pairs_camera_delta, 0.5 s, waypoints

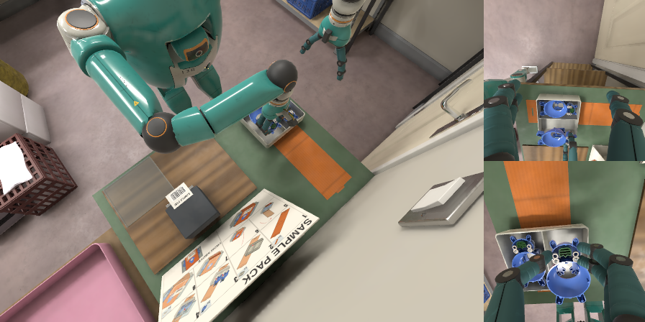R 103 -123 740, 4 31 95, -78 60 -16, 36, tips 0 -26 145, 12 27 147, -12 26 146. L 255 -315 707, 4 31 95, 65 72 -26, 126, tips 0 75 145, 12 -74 147, -12 -74 147. Base. Camera 759, -4 -31 -95

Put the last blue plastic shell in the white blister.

R: position x=+0 y=+4 z=+11 rotation rx=-1.2 ry=+1.5 rz=+0.6 grip=-15 thumb thumb_x=+0 thumb_y=+11 thumb_z=-3 index index_x=+0 index_y=-10 index_z=-2 middle middle_x=+0 middle_y=-7 middle_z=-2 | L: position x=+0 y=+0 z=+0 | base forward=+0 left=+0 turn_left=+0.0
